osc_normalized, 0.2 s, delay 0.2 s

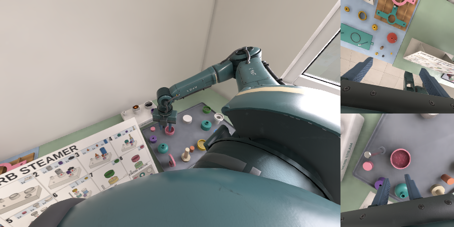R 375 -286 89, 1 1 -100, -79 -62 -1, 35. L 438 367 435, 0 0 -100, 0 -100 0, 110. Base. Head -43 46. Camera 89 -55 577, 51 -48 -72, -68 -73 0

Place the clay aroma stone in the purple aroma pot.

[-0.265, -0.081, -0.045, 0.007, 0.007, -0.038, 0.36, 0.000, 0.000, 0.000, 0.000, 0.000, 0.000, -1.00, 0.000, 0.000, 0.000, 0.000, 0.000]
